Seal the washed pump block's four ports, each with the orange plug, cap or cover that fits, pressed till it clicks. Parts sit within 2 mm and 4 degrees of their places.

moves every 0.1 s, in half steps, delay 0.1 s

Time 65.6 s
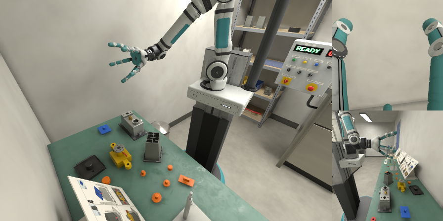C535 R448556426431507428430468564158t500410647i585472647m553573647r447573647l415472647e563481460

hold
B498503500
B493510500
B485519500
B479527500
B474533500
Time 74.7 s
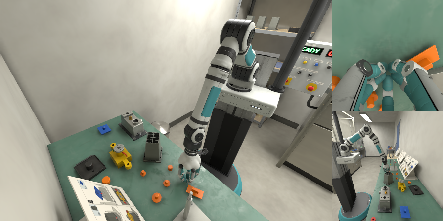C535 R531669353496597478461478411010t500488647i511497648m508511647r492511647l490497648e566519404

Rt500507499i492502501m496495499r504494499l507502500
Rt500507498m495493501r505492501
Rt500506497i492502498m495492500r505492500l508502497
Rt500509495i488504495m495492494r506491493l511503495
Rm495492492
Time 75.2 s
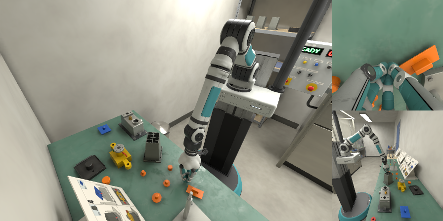C535 R531669353496597478461478411006t500489649i509497651m506509651r493510652l491498651e566519404

Rr505492492
R502484505498500499500t500503497i495502497m498497496r503496495l504502498
R504466508496502499500t500491498i508498499m504506498r497505497l492498499
R509458499497504497500t500484498i517495496m509512498r492512498l483495497
R517460487495504496500t500484500i515496496m509512499r492512499l485496496
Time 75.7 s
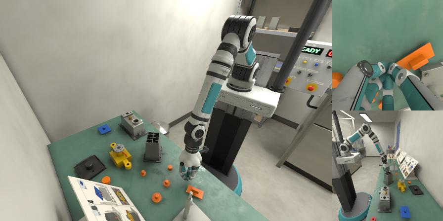C535 R531666353497597477460477411009t500487648i509497651m507510648r493511648l491498651e567516406

R525468471495504496500t500489499i515495497r493509500l484495497
R531474460495504496500
R529482461t500499499i505498500r498502500
R521488471496502499500m501501500r498501500l498498500
R512494485
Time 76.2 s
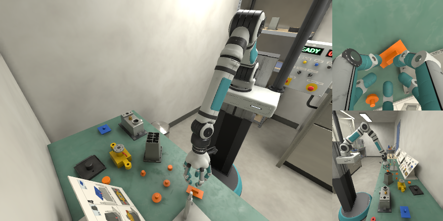C535 R539658344499596473457475413039t500471646i526492646m515522647r485522647l473492646e572512405

R503496497
Rm501500500
hold
R499500502
R499514497
R498530493500498500500
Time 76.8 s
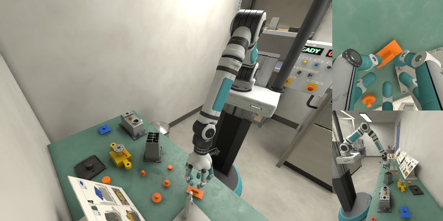C535 R539657343499596472456475414040t500472646i527492646m516522647r483523647l473491646e573512405

R500540489
R500542489t500501500i499500500m499499500r501499500l501500500
R501534492t500504500i495501500m497496500r503496500l504502500
R501524496t500504500
R500510500t500504500i495501500m497496500r503496500l504502500
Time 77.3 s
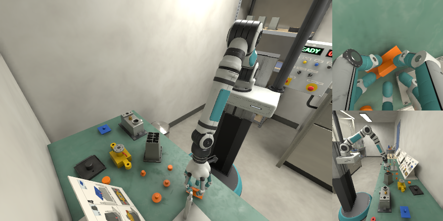C535 R539667340499596473457475413038t500473646i526492647m516521647r484522647l474491646e570519399

Rt500504500i495501500m497496500r503496500l505501500
R499498502t500504500i499500500m497496500r503496500l500499500
Rt500504501m497496500r503496500
Rt500504500i500500499m497496499r503496499
Rt500505500m497496500r503496500
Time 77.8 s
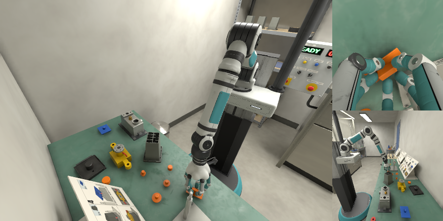C535 R539669339499596472457475413024t500479647i523493647m511516647r488516647l476492647e570521399

Rt500506500m497496500r503496500
Rt500505500m499500500r503496500
Rt500505500m501501500r504495500
Rt500502499i497501499m498496498r502497498l503501499
Rt500511493i484505492m489485490r510486489l516506492
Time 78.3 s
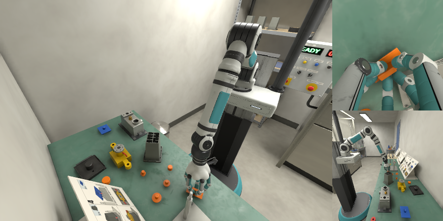C535 R539669339499596472457475413014t500486647i523493647m509513647r492512648l476492647e570521399

Rt500519487i473509483m483476481r516477479l527509484
Rt500523483i468510477m482474476r518473474l531510478
Ri469509478m483476478r517475476l530509479
R499496504i470509479
R499484508t500522485m484476479
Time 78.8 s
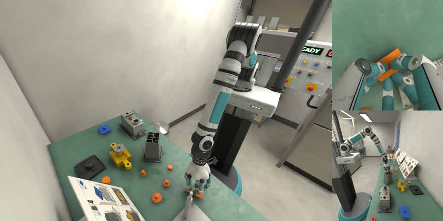C535 R539669339499596472457475413007t500488646i520494645m506510645r494509645l479493645e570521399

R497468514i470508479
R488450528500502500500
R476438543500504500500
R463430557499510497500
R456428563499514496500
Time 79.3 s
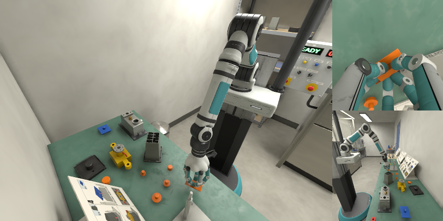C535 R537661343499596472456475414007t500488646i520494645m506510645r494509645l479493645e571513405

R453430568499520496500m485476479r516475477l530508480
R451432567500528494500
R448434569501534492500
R447436571501538492500
R445440572501542492500
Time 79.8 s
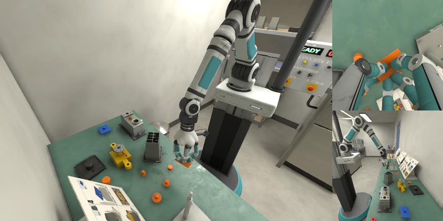C535 R523641362498596472436477426007t500488646i520494645m506510645r494509645l479493645e572500422

R445444572501544492500i469507479r515475477l531507479
R442450573501546492500
R439454576501546492500
R437462577502546494500m486476480r515475478
R434470579504546495500
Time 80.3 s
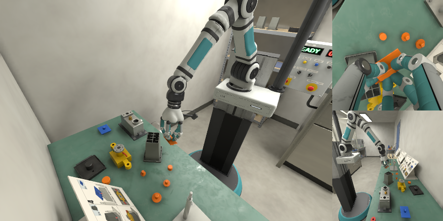C535 R507626382494596473410483459007t500488646i520494645m506509645r494509645l479493645e574494435

R432478578504546495500
R431486580504548495500
R431494580504548495500
R431498580504548495500
R431502580506548496500
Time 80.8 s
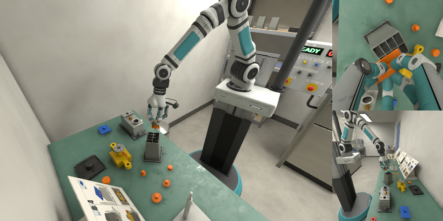C535 R488621403489597480401489502007t500488646i520494645m506509645r494509645l479493645e569495442

R431504580505550498500i469507478m487477481r514475479
R431506580507550498500
R431508580507550498500
R430510577506548500500
R432510578506544500500
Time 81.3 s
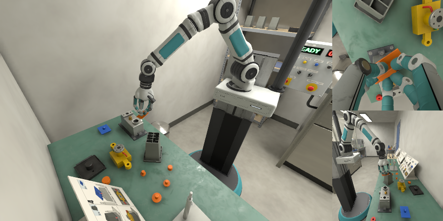C535 R469623425486599491412491546007t500488646i520494645m506509645r494509645l479493645e558501447

R432512578506536500500
R433514580504528501500
R434518579504520501500t500523484i468506478m488477482r513475480l532507478
R435520577504514501500
R442524567
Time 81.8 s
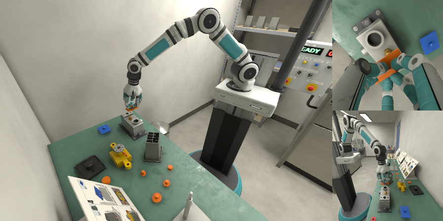C535 R450627446485599500430489571007t500488646i520494645m506509645r494509645l479493645e546512453

R455528554
R475530534
R491526514
R499516502
hold
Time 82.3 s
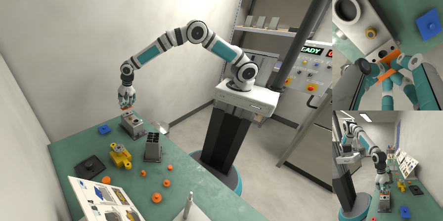C535 R439635458485599501432489573007t500487646i520493645m506509645r494509645l479493645e538524458

hold
Rm488478483r512476480
R504498501500502500500
hold
hold
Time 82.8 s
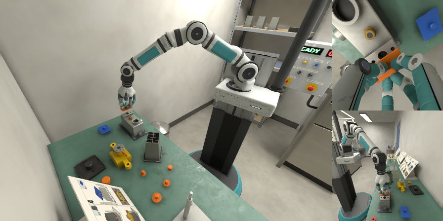C535 R439636459485599502433488573007t500487646i520493645m506509645r494509645l479493645e537524458

R503502499
R503508499501500498500m489478483l533506477
R503510499
R502508501499500497500
R502508501499500496500
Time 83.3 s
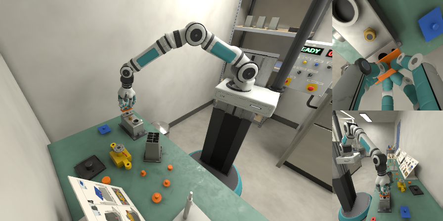C535 R439639458486599502433489573007t500487646i520493645m506509645r494509645l479492645e536526458

R502510501499500496500t500523483i468506477m490478484r511476481
R503508499
R504508499499502497500
R504508499
R502510501501500498500
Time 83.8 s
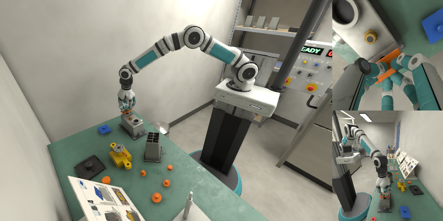C535 R439641458489599501433492573007t500487646i520493645m506509645r493509645l479492645e535529458

R500508500
R503508499
R504508499i467505477m490479485r511477482l532507477
R504508501
R502508501
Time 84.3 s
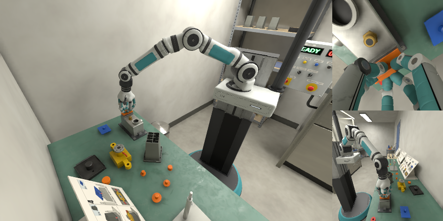C535 R439645458490600501433492573007t500487646i520493645m506509645r493509645l479492645e534531458

R502508501
R504506501
R504506501
R504510501t500524483m491479485r510477482l533506477
R502512501
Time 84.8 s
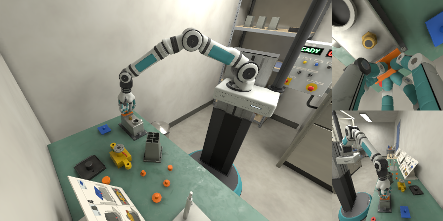C535 R439646458490599501433492573007t500487646i520493645m506509645r493509645l479492645e533532458

R502498501500500500500
Ri468505478m491480486r510477483
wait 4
Rt500523484i469507479m491482488r511479484l531507479
R502496501t500512493i484502491m496490494r504489493l517503491
Rt500499500i499500500m500499500r500499500l501500500
Ri500499500m501500500r499500500l500499500
Ri501500500m501501500r500501500l500500499
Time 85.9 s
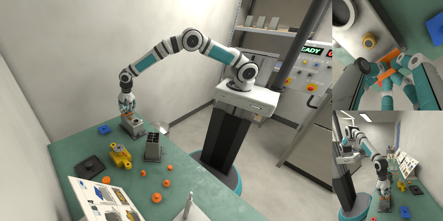C535 R439646458490599501433492573010t500485646i521492646m507510646r493509646l477491646e533532458

Rt500500499r500501499l500500499
Rt500500499i501500499m501501499r499501499l500500499
Rt500495500i504499500m504505500r496505500l496499500
Rt500489500i510497500m509512500r491512500l491498500
Rt500489500i508498501m508510501r493510501
Rt500494500i504499501m505507501l495499501
R506496500l500500501
